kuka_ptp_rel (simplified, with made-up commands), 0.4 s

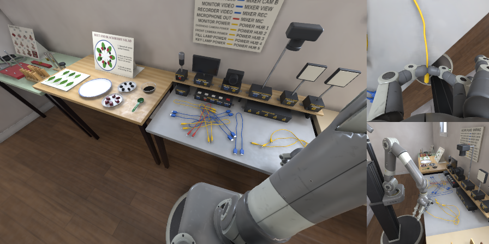R joints 17 14 -26 128 -8 47 86, 351 -277 38, -4 -3 -100, -81 -58 5, 0, tips 0 -13 158, 30 114 165, 0 8 160, -30 114 166. Torso joints 657. Base. Head 16 52. Camera 12 177 700, 59 17 -79, 28 -96 0

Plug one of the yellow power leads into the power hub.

PTP_REL {A1 -1.59, A2 -4.85, A3 -1.20, A4 -1.92, A5 -5.37, A6 7.46, A7 0.43}
SET_thumb({thumb_x 0.0, thumb_y 2.0, thumb_z -1.0})
SET_index({index_x 0.0, index_y -2.4, index_z 1.5})
SET_middle({middle_x 0.0, middle_y -2.2, middle_z -1.9})
